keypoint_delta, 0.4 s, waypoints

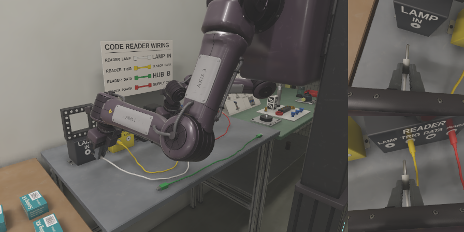R -40 394 965, -23 91 34, 81 -1 58, 12. L -263 405 757, -33 91 24, 58 0 81, 12. Base. Camera 476, 0 32 95, 100 0 0

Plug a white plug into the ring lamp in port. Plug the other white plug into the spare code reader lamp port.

R472523513500499496478499486 L468515511509499502517499527 B500500500
